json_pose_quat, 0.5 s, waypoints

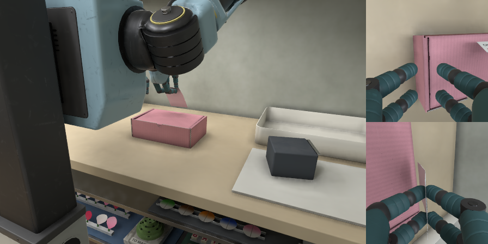R 467 -13 1038, 70 -4 -71, 71 -3 70, 0, tips 19 -7 130, 19 5 131, -19 6 131, -19 -5 131. L 486 141 999, 11 -37 -92, -3 -93 37, 21, tips 19 19 131, 19 -19 131, -19 -19 131, -19 19 131. Base. Camera -339 -450 1223, 85 41 -33, 43 -90 1
{"right": {"position": [0.467, -0.013, 1.038], "rotation": [0.278, 0.670, 0.637, 0.260], "gripper": 0.000, "thumb": [0.019, -0.007, 0.130], "index": [0.019, 0.005, 0.131], "middle": [-0.019, 0.006, 0.131], "ring": [-0.019, -0.005, 0.131]}, "left": {"position": [0.486, 0.141, 0.999], "rotation": [0.189, 0.980, -0.003, 0.055], "gripper": 0.021, "thumb": [0.019, 0.019, 0.131], "index": [0.019, -0.019, 0.131], "middle": [-0.019, -0.019, 0.131], "ring": [-0.019, 0.019, 0.131]}, "base": [0.000, 0.000, 0.000]}

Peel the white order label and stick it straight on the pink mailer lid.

{"right": {"position": [0.467, -0.008, 1.033], "rotation": [0.268, 0.653, 0.655, 0.270], "thumb": [0.018, 0.002, 0.127], "index": [0.019, -0.010, 0.123], "middle": [-0.019, -0.012, 0.122], "ring": [-0.019, 0.011, 0.123]}}
